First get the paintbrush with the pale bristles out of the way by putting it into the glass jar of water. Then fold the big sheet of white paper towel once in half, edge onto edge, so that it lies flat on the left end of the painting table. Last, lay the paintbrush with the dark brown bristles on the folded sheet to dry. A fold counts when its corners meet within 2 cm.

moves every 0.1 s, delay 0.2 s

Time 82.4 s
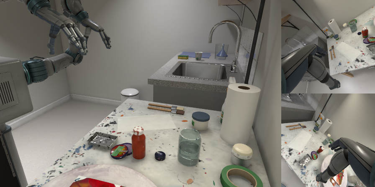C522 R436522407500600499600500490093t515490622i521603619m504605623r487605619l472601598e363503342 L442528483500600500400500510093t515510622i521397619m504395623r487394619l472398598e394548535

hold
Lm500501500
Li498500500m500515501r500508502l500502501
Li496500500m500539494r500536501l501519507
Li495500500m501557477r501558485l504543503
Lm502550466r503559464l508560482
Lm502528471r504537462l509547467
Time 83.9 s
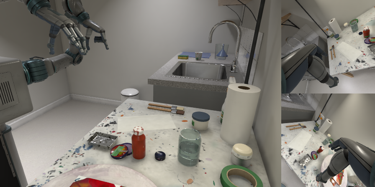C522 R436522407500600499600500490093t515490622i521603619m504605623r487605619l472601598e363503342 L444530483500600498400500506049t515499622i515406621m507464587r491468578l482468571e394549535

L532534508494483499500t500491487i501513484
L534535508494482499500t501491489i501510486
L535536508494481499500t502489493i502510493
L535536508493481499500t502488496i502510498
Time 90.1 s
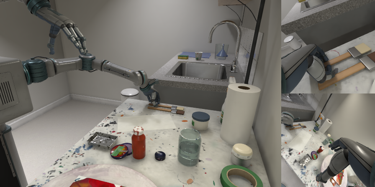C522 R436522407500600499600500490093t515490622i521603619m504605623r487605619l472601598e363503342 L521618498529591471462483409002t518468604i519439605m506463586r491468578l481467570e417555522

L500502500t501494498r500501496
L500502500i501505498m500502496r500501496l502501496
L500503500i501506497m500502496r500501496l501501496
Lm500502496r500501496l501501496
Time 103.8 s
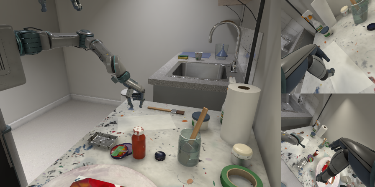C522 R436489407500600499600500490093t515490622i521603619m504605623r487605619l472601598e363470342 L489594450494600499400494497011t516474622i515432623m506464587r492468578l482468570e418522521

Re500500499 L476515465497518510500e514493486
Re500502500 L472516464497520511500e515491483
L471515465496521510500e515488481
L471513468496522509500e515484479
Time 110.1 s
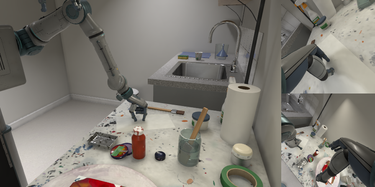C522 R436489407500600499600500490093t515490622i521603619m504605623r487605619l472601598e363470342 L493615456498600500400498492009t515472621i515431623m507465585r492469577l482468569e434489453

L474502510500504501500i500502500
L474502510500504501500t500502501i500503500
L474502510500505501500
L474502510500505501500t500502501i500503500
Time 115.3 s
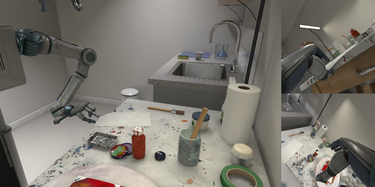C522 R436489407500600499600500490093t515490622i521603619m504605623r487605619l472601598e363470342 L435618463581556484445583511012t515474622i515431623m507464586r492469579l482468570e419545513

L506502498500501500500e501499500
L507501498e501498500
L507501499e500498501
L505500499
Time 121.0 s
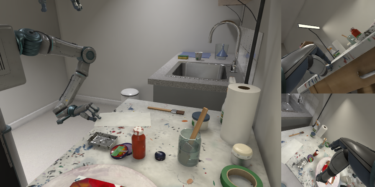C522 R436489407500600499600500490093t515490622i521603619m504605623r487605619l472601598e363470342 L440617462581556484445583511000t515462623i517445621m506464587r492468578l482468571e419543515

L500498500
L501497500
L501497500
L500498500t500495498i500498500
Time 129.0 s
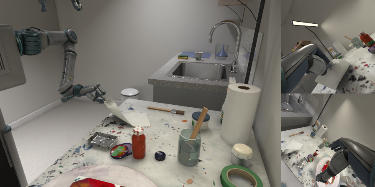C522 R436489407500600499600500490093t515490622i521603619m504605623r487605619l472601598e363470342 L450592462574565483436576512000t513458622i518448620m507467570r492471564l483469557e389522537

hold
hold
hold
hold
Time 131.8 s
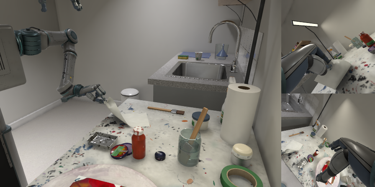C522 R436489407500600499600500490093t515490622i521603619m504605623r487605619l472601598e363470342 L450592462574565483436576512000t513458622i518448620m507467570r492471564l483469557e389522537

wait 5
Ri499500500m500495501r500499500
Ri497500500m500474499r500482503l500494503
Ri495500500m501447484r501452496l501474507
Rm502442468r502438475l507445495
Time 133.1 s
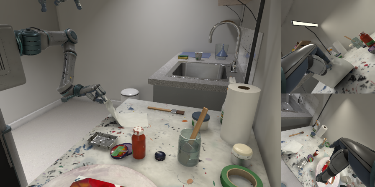C522 R436489407500600499600500490066t515490622i516603619m506539592r490536593l479540589e363470342 L450592462574565483436576512000t513458622i518448620m507467570r492471564l483469557e389522537

Rr500499497l502498496
R502501500m500500499r500499495
R505502500502501498500
R511503501503503496500r500500498
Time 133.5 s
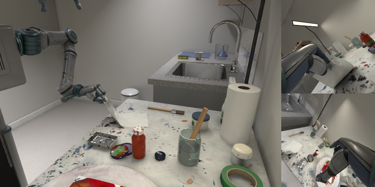C522 R436489407500600499600500490065t515490622i515603619m506536587r491532582l482533573e363470342 L450592462574565483436576512000t513458622i518448620m507467570r492471564l483469557e389522537

R516505501505504495500l500501500
R521508502507504494500e506508497
R526509503509505492500e507510496
R529510505511506490500e509513495
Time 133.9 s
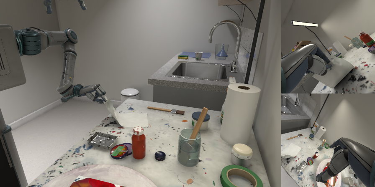C522 R440491408505600504599496487065t515490622i515603619m506537587r491531579l482532571e365472341 L450592462574565483436576512000t513458622i518448620m507467570r492471564l483469557e389522537

R531512507514506490500e511516494
R533513510517505489500e512518494
R533514512519504489500e512520494 L500500500
R531515515521504489500e513523494
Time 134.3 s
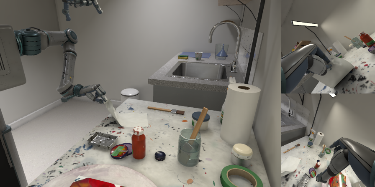C522 R453495411518596519596486477065t515490622i515603619m506537587r491531579l481532571e369478339 L450592462574565483436576512000t513458622i518448620m507467570r492471564l483469557e388522537

R528516519524502490500e513525494
R524517522527500491500e512527493
R519517525529498493500e511528494
R513517527530495494500e511529495
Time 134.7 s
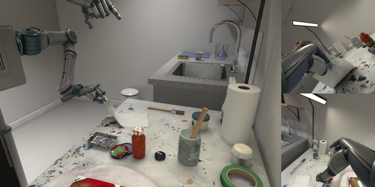C522 R468502420535579551592481467065t515490622i515603619m506537587r491531579l481532571e375490336 L450592462574565483436576512000t513458622i518448620m507467570r492471564l483469557e388522537

R509518529528492495500e510531496
R507520528523489494500e510528500
R506522525515486491500e509524503
R505525520506484488500e508518505
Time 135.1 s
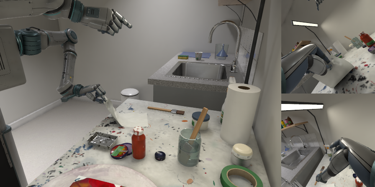C522 R473507432535552578594487467065t515490622i515603619m506537587r491531579l481532571e379499335 L450592462574565483436576512000t513458622i518448620m507467570r492471564l483469557e388522537

R503529517498482486500e508515507
R500533515492481485500e508512509
R496538513490481485500
R491541511488481487500e506510508
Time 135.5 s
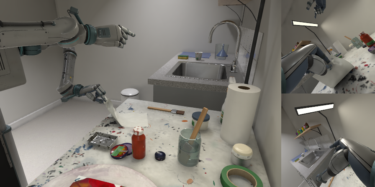C522 R475518442521538590596475488065t515490622i515603619m506537587r491531579l481532571e383507338 L450592462574565483436576512000t513458622i518448620m507467570r492471564l483469557e388522537

R487544508487480488500e506507509
R486547503485480490500e505505509
R486543499486482491500e505503509
R487541496485483492500e504503508
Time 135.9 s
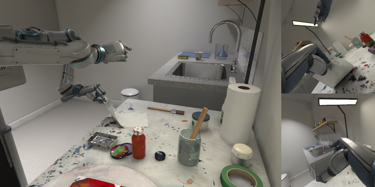C522 R470536446503551586588457522065t515490622i515603619m506537587r491531579l481532571e386512342 L450592462574565483436576512000t513458622i518448620m507467570r492471564l483469557e389522537

R488536494486485492500e504503507
R489532492488487494500
R491527491490489495500
R494521492491491497500
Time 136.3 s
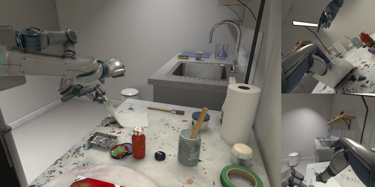C522 R464555444490568572572455552065t515490622i515603619m506537587r491531579l481532571e387514345 L450592462574565483436576512000t513458622i518448620m507467570r492471564l483469557e388522537

R496514494494494498500
R498506497497497499500
hold
R499500500
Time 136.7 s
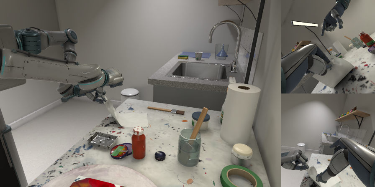C522 R461564440485577562562458567065t515490622i515603619m506537587r491531579l481532571e388514347 L450592462574565483436576512000t513458622i518448620m507467570r492471564l483469557e388522537

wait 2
R500501501t500507500i500494502 Lt504481492i502514494
R500502501t500512500i500489503 Lt504483493i502513495
R500504502t500512500i500489503 Lt503485494i501511496
R499506504t500511500i500490502 Li500510496
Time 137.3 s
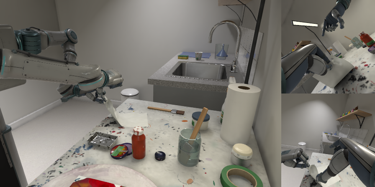C522 R461565440485578561561459568063t515492622i515602619m506537587r491531579l481532571e388514347 L450592462574565483436576512000t514458622i518448620m507467570r492471564l483469557e388522537

R499507505t500512500i500490502
R499507504t500510500i500490501 Lt503485494
R499508504t500507500i500487501 Lt504485495
R499508504t500505500i500487500 Lt504486495i502509497
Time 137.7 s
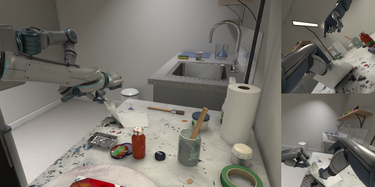C522 R460567442484578561561459568040t515507622i515588622m506537587r491531579l481532571e389515348 L450592462574565483436576512000t513458622i517448620m507467571r492471564l483469557e388522537

R499508504t500504500i500490500
R499507504t500505500i500493500
R499507505t500507500i500494500 Lt503486495
R499508505499499500500t500508500
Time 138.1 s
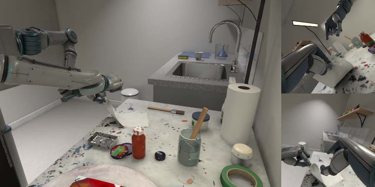C522 R460571444485578561561459568024t515515622i515573623m506537587r491531579l481532571e389518349 L450592462574565483436576512000t513459623i518448620m507467571r492471564l483469557e388522537

R499508505t500508500
R499508504t500502499i500496499r500500499l501500500
R499508504t501506498i501492499m500499497r500499496l501499497
R499507505t500502499i500499500m500499500r500500499l501500500
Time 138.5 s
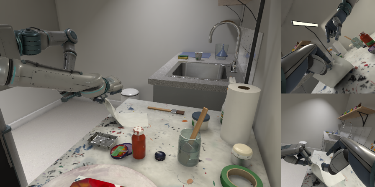C522 R459574446484578560560460569013t515524622i516567623m506537587r491531579l481532571e390519351 L450592462574565483436576512000t513459623i519448620m507467571r492471564l483469557e388522537

R499507505t500506499i500497500m500499498r500499498l501500499
R499508504t499501501i499505501m500501502r500500501l500501502
R499507504m500501501
R500506504
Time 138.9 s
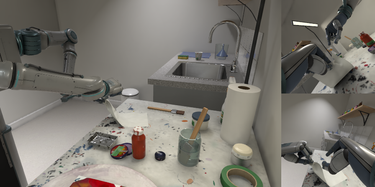C522 R459577448484578560560460569006t515528621i516563622m506536586r491531577l482532569e390522352 L450592462574565483436576512000t513459623i519448620m507467571r492471564l483469557e388522537

R500505503
R499503502
hold
R500500500
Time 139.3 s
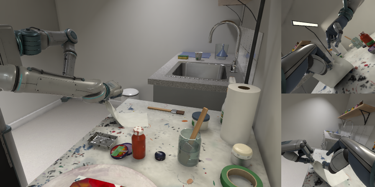C522 R459580449484578560560460569008t515528622i515566623m506537587r491531578l482533570e391524353 L450592462574565483436576512000t513459623i519448620m507467571r492471564l483469557e388522537

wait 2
R499501500
R498502501
R496504501
R494505502
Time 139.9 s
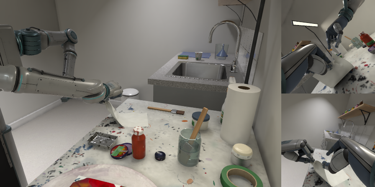C522 R458581449484578560560460569008t515528622i515566623m506537587r491531578l482533570e391524353 L450592462574565483436576512000t513459623i519448620m507467571r492471564l483469557e388522537

R493507503
R493508504
R495509506
R496509507
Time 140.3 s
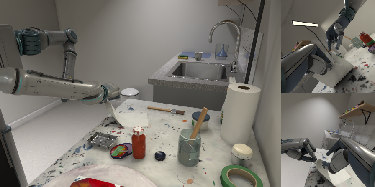C522 R456583450484578560560459569008t515528622i515566623m506537587r491531578l482533570e390525352 L450592462574565483436576512000t513459623i519448620m507467571r492471564l483469557e388522537

R497508507
R498508506
R498506504
R499503502
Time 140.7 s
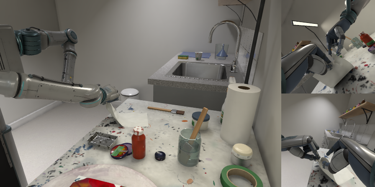C522 R454587453484578560560459569008t515528622i515566623m506537587r491531578l482533570e391528353 L450592462574565483436576512000t513459623i519448620m507467571r492471564l483469557e388522537

R500501501
hold
hold
Rt500505500i501495499
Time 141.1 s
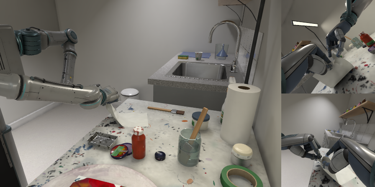C522 R454588454484578560560459569008t515528622i515566623m506537587r491531578l482533570e391529354 L450592462574565483436576512000t513459623i519448620m507467571r492471564l483469557e388522537

hold
Rt500505500i500497500
Rt500504500i499502500
Rt500504500i500502500
Rt500504500i500498500
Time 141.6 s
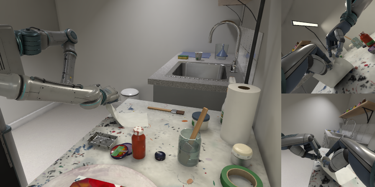C522 R454588454484578560560459569001t515533622i516562622m506537587r491531578l482533570e391529354 L450592462574565483436576512000t513459623i519448620m507467571r492471564l483469557e388522537

Rt500504500i500499500
Rt500504500i500501500
Rt500504500i501497499
Rt500504500i501496499
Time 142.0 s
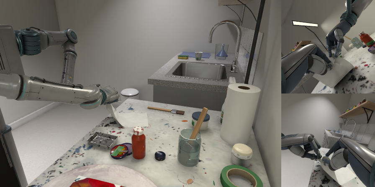C522 R454588454484578560560459569000t515538622i516562622m506537587r491531578l482533570e391529354 L450592462574565483436576512000t513459623i519448620m507467571r492471564l483469557e388522537

Rt500505500i500499500
Ri499505501
Ri499504501
Ri500497500
hold
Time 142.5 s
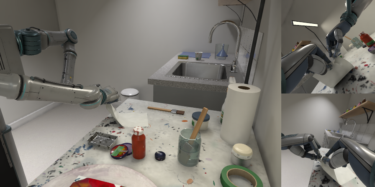C522 R454588454484578560560459569000t515540623i516562622m506537587r491531578l482533570e391529354 L450592462574565483436576512000t513459623i519448620m507467571r492471564l483469557e388522537

Ri501495499
Ri501495499
hold
hold
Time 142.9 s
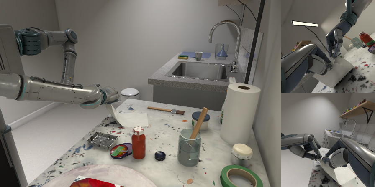C522 R454588454484578560560459569000t516540623i516559622m506538587r491531578l482533570e391529354 L450592462574565483436576512000t513459623i519448620m507467571r492471564l483469557e388522537

Ri500496499
Rt500507497r500500499
Rt500512495i501493498m500498497r500499497l501499498
Rt501517493i502488496m500498496r500499496l502499496
Ri502489496m500498496r500499496
Rm500498496r500499496l502500496
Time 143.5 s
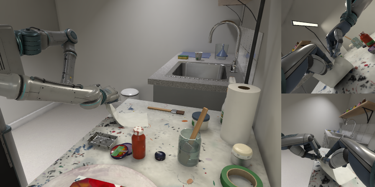C522 R454588454484578560560459569000t516540623i517554621m506537587r491531578l482532570e391529354 L450592462574565483436576512000t513459623i519448620m507467571r492471564l483469557e388522537

Rm500498496r500499496l501499496
Rm500498496r500499496l501499496
Rm500498496r500499496l501499496
Rm500498496r500499496l501500496
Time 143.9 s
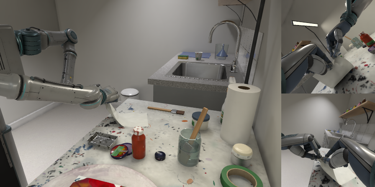C522 R454588454484578560560459569000t516541623i517554621m506537584r491530573l483531564e391529354 L450592462574565483436576512000t513459623i519448620m507467571r492471564l483469557e388522537

Rm501499496r500499496
R500501499501502499500m501499496r500499496l500500498
R500501497503503499500m500499496r500500496l500500498
R499502495507506499500m500499496
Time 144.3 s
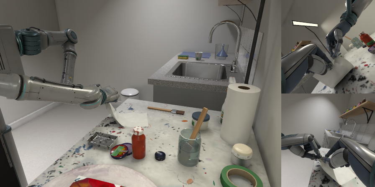C522 R454588454485578560560459568000t516541623i517554621m506536580r492528569l484531559e391529354 L450592462574565483436576512000t513459623i519448620m507467571r492471564l483469557e388522537

R498504493511509498500m500499496r500500497
R497506491514512497500m500499496r500500497
R497506489515513496500m500499496
R497507490515513496500m500499496r500501498
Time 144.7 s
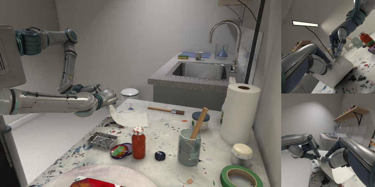C522 R454589452494570571566450556000t516541623i517554621m506535577r492528566l483531557e387537348 L450592462574565483436576512000t513459623i519448620m507467571r492471564l483469557e388522537

R497507491514512497500m501499497r500501498
R497507493512511497500m501499497
R497507494511510497500
R497507495511509498500m500499497
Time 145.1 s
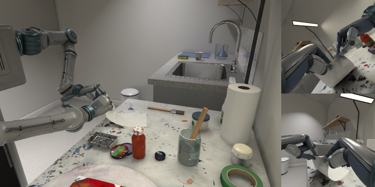C522 R453590449511553584571437531000t516541623i517554621m507534573r492529565l483531556e373560343 L450592462574565483436576512000t513459623i519448620m507467571r492471564l483469557e388522537

R497507495510509498500
R498507496509508498500m500499498
R498506496509508498500
R498504496507506498500
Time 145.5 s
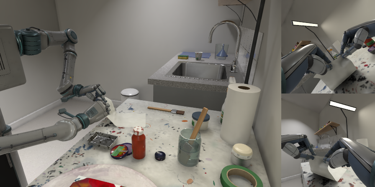C522 R453592447525539589572431511000t516541623i517554621m507533571r492529565l483531556e360576348 L450592461574565483436576512000t513459623i519448620m507467571r492471564l483469557e389522537

R498503497505504499500
hold
R501501498501501500500
hold
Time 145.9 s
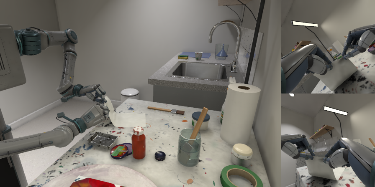C522 R452594446532530590571429498000t516541623i517554621m507533571r492529565l483531556e352583355 L450592461574565483436576512000t514459623i519448620m507467571r492471564l483469557e389522537

hold
hold
hold
hold
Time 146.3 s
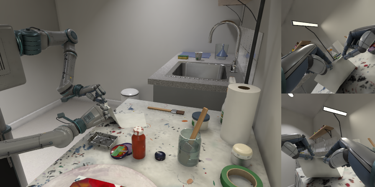C522 R452594446533530590570429498000t516541623i517554620m507533571r492529565l483531556e352583355 L450592461574565483436576512000t514459623i519448620m507467571r492471564l483469557e389522537

hold
hold
hold
hold
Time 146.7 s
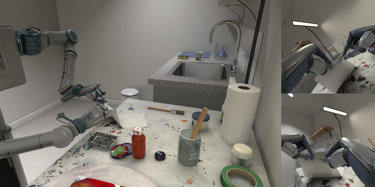C522 R452594446533530590570429498000t516541623i517554620m507533571r492529565l483531556e352583355 L450592461574565483436576512000t514459623i519448620m507467571r492471564l483469557e389522537

hold
hold
hold
hold
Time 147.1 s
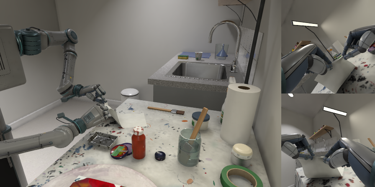C522 R452594446533530590570429498000t516541623i517554620m507533571r492529565l483531556e352583355 L450592461574565483436576512000t513459623i519448620m507467571r492471564l483469557e389522537

hold
hold
hold
hold
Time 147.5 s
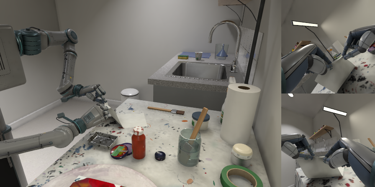C522 R452594446533530590570429498000t516541623i517554620m507533571r492529565l483531556e352583355 L450592461574565483436576512000t514459623i519448620m507467571r492471564l483469557e389522537

hold
hold
hold
hold
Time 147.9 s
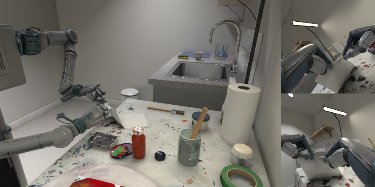C522 R452594446533530590570429498000t516541623i517554620m507533571r492529565l483531556e352583355 L450592461574565483436576512000t514459623i519448620m507467571r492471564l483469557e389522537

hold
hold
hold
hold
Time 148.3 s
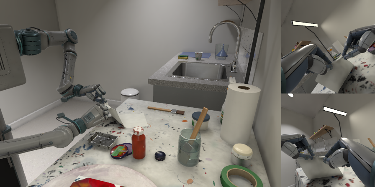C522 R452594446533530590570429498000t516541623i517554620m507533571r492529565l483531556e352583355 L450592461574565483436576512000t514459623i519448620m507467571r492471564l483469557e389522537

hold
hold
hold
hold
